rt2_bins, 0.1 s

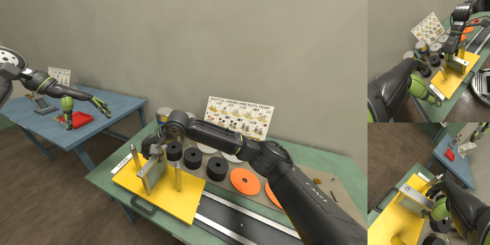R 446 126 207, -1 1 -100, 40 92 0, 40, tips 15 19 124, 23 74 125, 6 75 125, -10 40 66, -22 39 59. L 474 336 374, -19 -15 -97, -64 77 0, 96, tips 15 12 123, 21 -106 124, 4 -106 125, -13 -107 122, -28 -104 102. Base. Head 0 34. Camera 112 3 616, 82 0 -57, 0 -100 0

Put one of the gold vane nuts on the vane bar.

0 128 127 136 128 128 128 172 128 128 128 128 128 128 128 128 128 128 128 128 128 128 128 128 128 128 128 128 128 0 128 128 128 128 128 128 128 128 128 128 128 128 128 128 128 128 128 128 128 128
